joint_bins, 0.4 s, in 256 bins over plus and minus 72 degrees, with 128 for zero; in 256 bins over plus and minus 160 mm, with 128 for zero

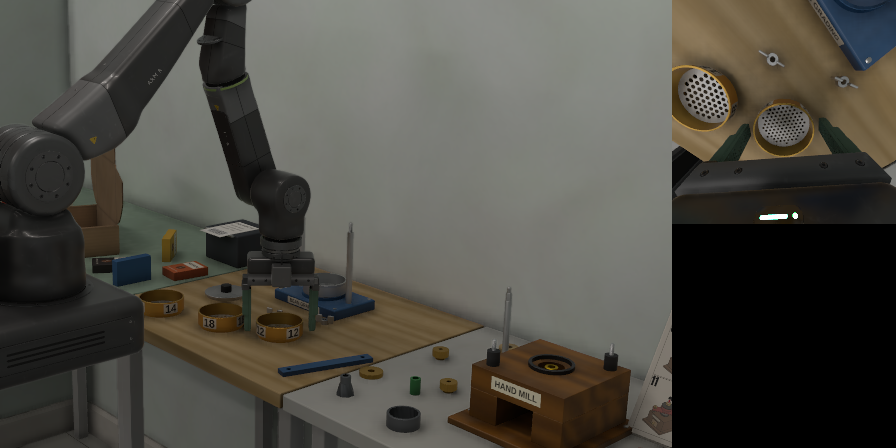R joints 2 57 103 0 20 -54, 467 -79 23, 0 0 -100, 79 -62 0, 98. Torso joints 456. Base. Camera -674 -1419 658, 66 70 -25, 73 -68 3

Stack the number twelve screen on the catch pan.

128 128 128 128 128 128 134 128 128 128 128
